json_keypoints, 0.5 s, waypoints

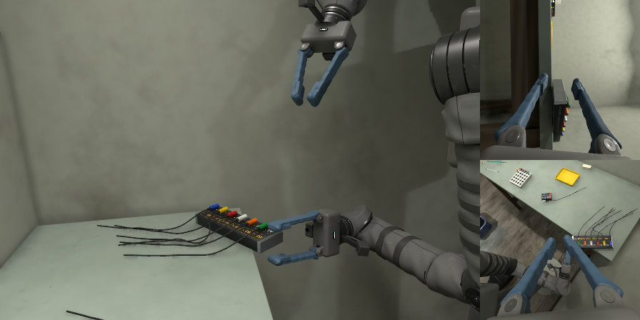R 327 271 310, -9 63 -77, 99 14 0, 18. L 352 335 14, 19 97 13, 9 -15 98, 54. Camera -161 899 417, 71 -65 -28, -69 -73 -5
{"right": {"points": [337.3, 195.1, 401.8, 307.9, 268.5, 309.6, 345.3, 273.7, 309.5]}, "left": {"points": [329.8, 218.0, -1.9, 355.4, 329.4, 50.0, 348.6, 340.4, -22.7]}}

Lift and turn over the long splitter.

{"right": {"points": [336.5, 195.3, 402.0, 307.4, 268.9, 309.9, 344.8, 274.3, 310.1]}, "left": {"points": [336.1, 216.0, -1.5, 356.9, 328.7, 49.9, 350.6, 338.8, -23.0]}}
